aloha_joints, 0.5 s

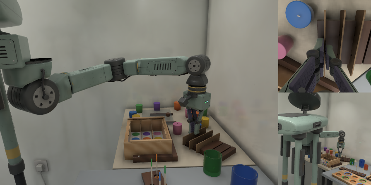R joints -34 95 85 94 85 95 107, 750 -120 52, 0 0 -100, 21 -98 0, 1. Torso joints 618. Base. Camera 301 -653 386, 37 89 -26, 92 -40 -4
[-0.598, 1.650, 1.488, 1.645, 1.489, 1.650, 1.873, 0.01, 0.618, 0.000, 0.000, 0.000]

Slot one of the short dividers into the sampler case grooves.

[-0.642, 1.734, 1.390, 1.688, 1.380, 1.728, 1.932, 0.00, 0.619, 0.000, 0.000, 0.000]
